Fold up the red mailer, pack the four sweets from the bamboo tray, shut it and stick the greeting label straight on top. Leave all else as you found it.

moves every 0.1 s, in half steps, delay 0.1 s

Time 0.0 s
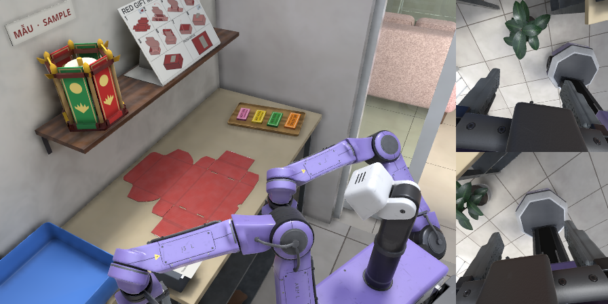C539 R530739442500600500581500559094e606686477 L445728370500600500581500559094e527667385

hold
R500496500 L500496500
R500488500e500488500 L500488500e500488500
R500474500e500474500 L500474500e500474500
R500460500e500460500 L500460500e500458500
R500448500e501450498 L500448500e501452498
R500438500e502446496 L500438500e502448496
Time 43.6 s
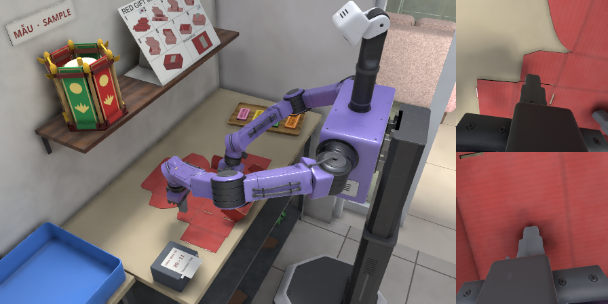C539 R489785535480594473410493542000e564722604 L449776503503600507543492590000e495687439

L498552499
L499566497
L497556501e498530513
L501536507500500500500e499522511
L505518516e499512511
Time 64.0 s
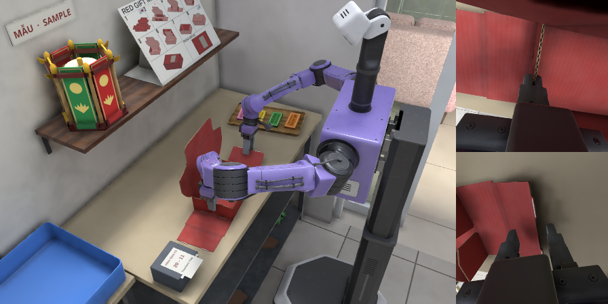C539 R513779592490597478537524590044e593706634 L477778507499600500539500592002e496679438

R475468443522500491500
R473474442531500486500
R476484453535500484500
R483492472527500486500
hold
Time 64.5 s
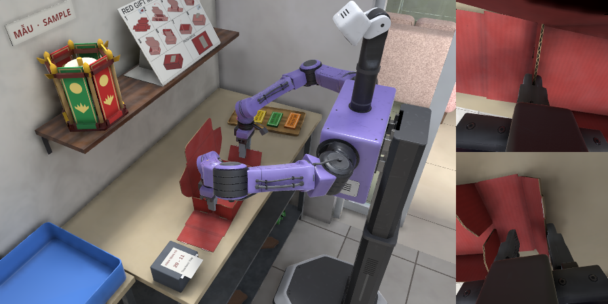C539 R509773581497600494538507592044e580702628 L477778507499600500539500592002e496678438

R495500497505500498500
hold
hold
R496502500500500500460
R496500500500500500460
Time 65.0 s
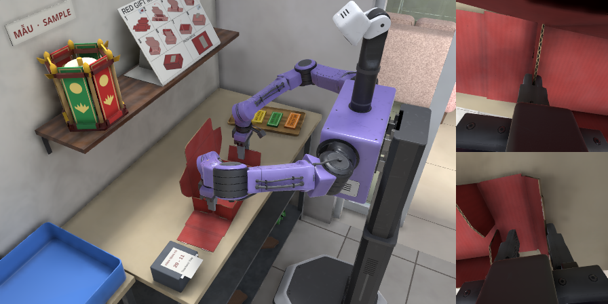C539 R508773579500600500539500592044e575701626 L477778507499600500539500592002e496678438

R496498500500500500460
R496498500500500500489
hold
R494500495501500498500
R490490488510500494500
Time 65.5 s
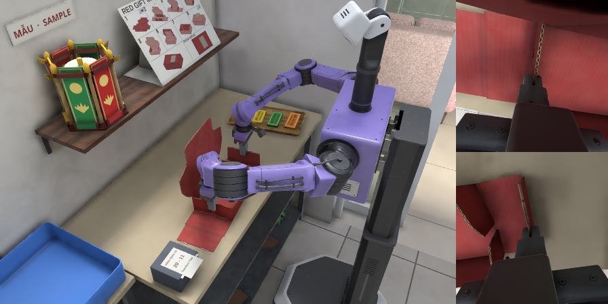C539 R508772580500600501539499592002e575700626 L477778507499600500539500592002e496679438

R487476480523500489500e452478465
R482462469532500485500
R480456459539500484500
R475454450539500484500
R473456442538498485500e420456394
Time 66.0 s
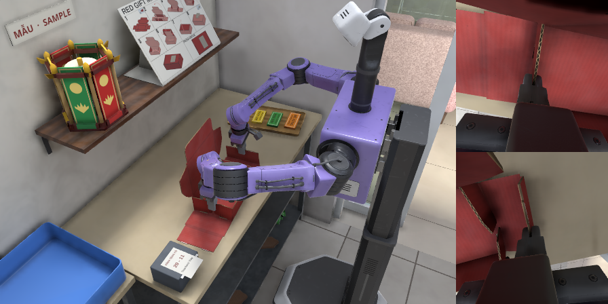C539 R506766576509598520538478590002e564694617 L477778507499600500539500592002e496679438

R469460436535498488500e430466388
R466466432529498490500e445478390
R468474438523498494500
R471482446518496495500
R480490463512496499500
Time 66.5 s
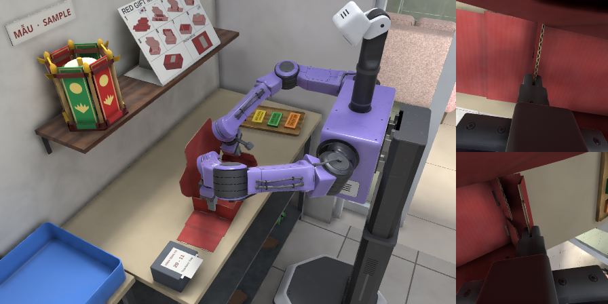C539 R501757563521587544534451580002e549686592 L477778507499600500539500592002e496678438

hold
R494498495
hold
hold
R494500499503496504540
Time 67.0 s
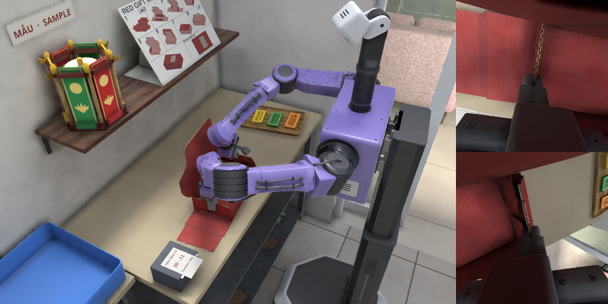C539 R499756558522585548533447578002e547685585 L477778507499600501539500592002e496679438

R494500499503498504540
R496500500501498503540
R496502500501498503510
hold
hold
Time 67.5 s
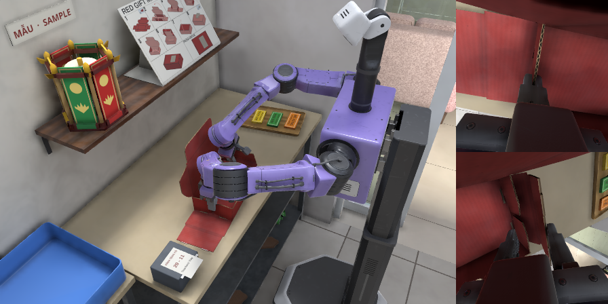C539 R499755558521585549533447578045e547685585 L477778507499600500539500592002e496678438

R498502508493500501500
R504498520481500506500
R514494540465500512500e541506611
R522488560450500520500
R529484581441500525500
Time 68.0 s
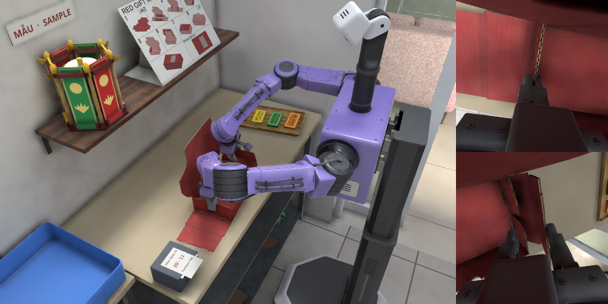C539 R500755561517590541535456583045e550684594 L477778507499600500539500592002e496678438

R537478598438500526500e636532672
R543484608439500524500e658546651 Le497512505
R544494611439500524500e671558624
R537518601437500525500
R529546581434500526500
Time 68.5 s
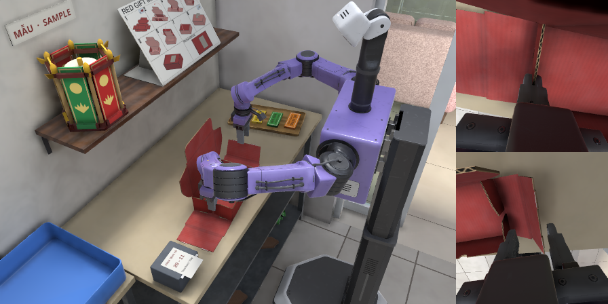C539 R509751581498600496538504592045e579692629 L477778507499600500539500592002e496679438

R515578547436500526500
R497602505438502527500
R478610463443502525500e536578491
R464600429449502522500e500582478
R458572413461500516500e477570473
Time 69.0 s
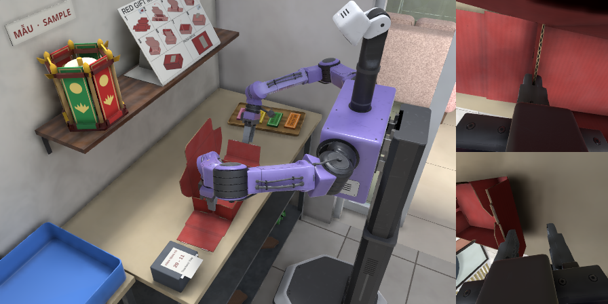C539 R512767589479585451532553578045e603707636 L477778507499600500539500592002e496679438

R461534412474500512500e469548476
R465500421e467524481
R470478430498500499500
R473472433507500495500
R473474433516498490500
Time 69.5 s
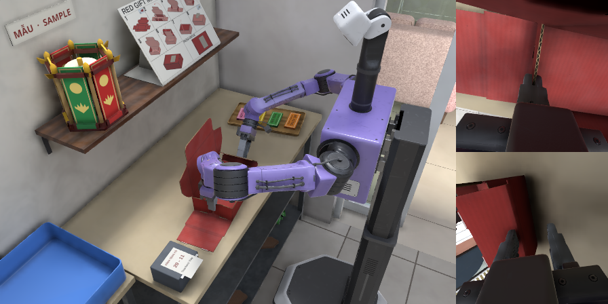C539 R505772573472571436527570566045e598716632 L477778507499600500539500592002e496679438

R474478436521498488500
R474484440529498487500e425472476
R478494454534500485500e426472473
R483504467537500485500e430472470
R489510481537500485500e439472470
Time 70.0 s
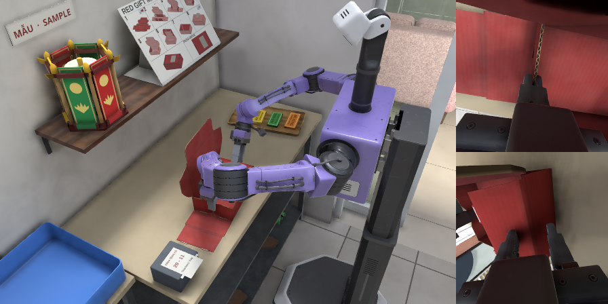C539 R500768560478583448532556576045e584711628 L477778507499600500539500592002e496679438

R492512489534500485500
R494514495533502492500
R493518496536504500500
R491520500539506508500
R489520499540506513500
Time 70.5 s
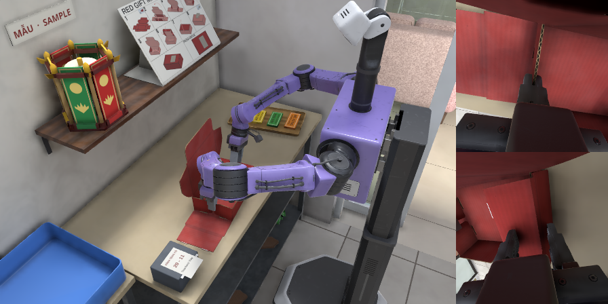C539 R498769558484595472536532588045e573705623 L477778507499600500539500592002e496679438

R488520501540506518500e469488476
R487520505539506521500e475494479
R486522506536506527500e480500481
R482524509532506529500e484504483
R480526510531504533500e487510485
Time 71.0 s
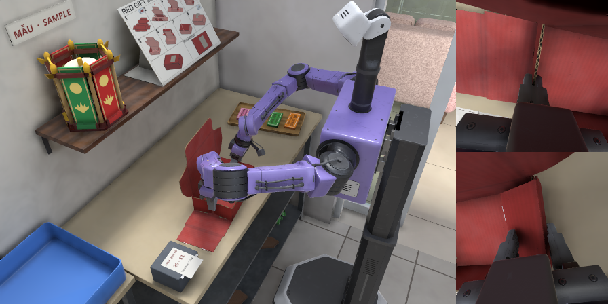C539 R497773558470595502538511592045e567702618 L477778507499600500539500592002e496679438

R478526509528502534500e488516483
R482526514524502532500e495520488
R490528520519502525500
R497526521513500515500
R499518515505500507500
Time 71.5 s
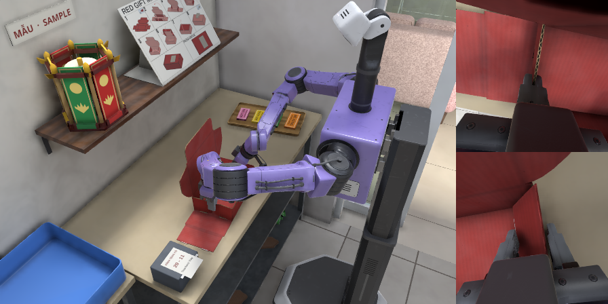C539 R493778561448583521539501592045e565705615 L477778507499600500539500592002e496679438

hold
hold
hold
R496506505501500498467
R498504508504500497500
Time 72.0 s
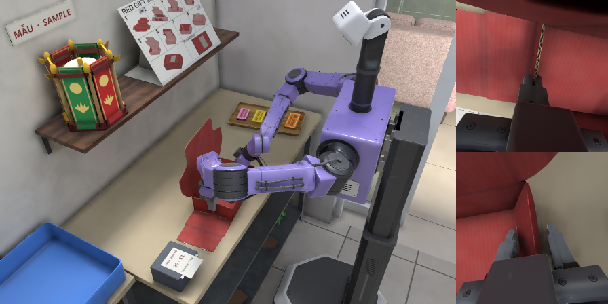C539 R494780562445580522539501592045e566706616 L477778507499600500539500592002e496679438

R499502515506500496500
R500502509509500495500
R500504509510500494500
R500512509
R500520509
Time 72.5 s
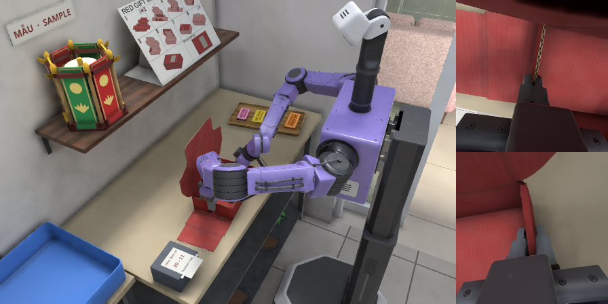C539 R494780563446580524538498592016e566705616 L477778507499600501539500592002e496679438

R499528506
R499536506
R499540506
R499540506504500497500
R497540505
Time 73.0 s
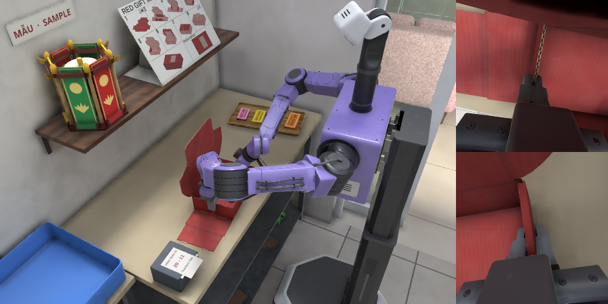C539 R494781564447581525539497592016e565706615 L477778507499600500539500592002e496679438

R497538505
hold
hold
hold
R494522504502498505500 L499512497499500497540
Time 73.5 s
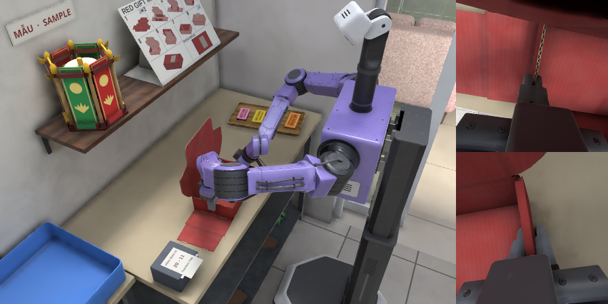C539 R495783564449582526539496592015e565706615 L477778507499600500539500592002e496679438

R493516501500498504500 L499502497499500497540
R493514501 L496472500500500500525
R493512501502498505500 L493444496
L485426472503500499500
L473426442504500497500e530480426
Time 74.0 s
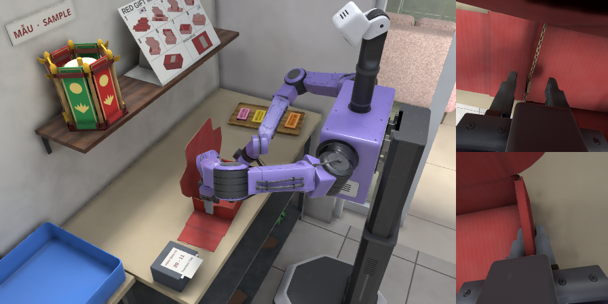C539 R494783563449582524539498592014e565706615 L477774506500600500539500592045e497677437

Re503514499 L460456409506500496500e539502403
L451494387506500496500e542526400
L448534379507500495500e540542415
L451556387506500496500
L460562409504500497500
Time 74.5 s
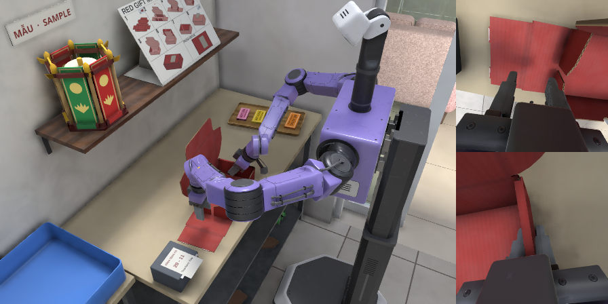C539 R494783563448582524539498592014e566706615 L469767487501600505539495592045e505678418

L471552437503500499500
L484534465
hold
hold
hold
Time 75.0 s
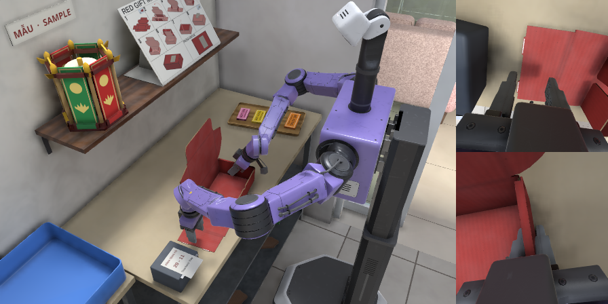C539 R494783563448582524539498592014e566706615 L463776474503600507539492592045e508683412

hold
hold
L496502503
hold
L496502503
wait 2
L499518502
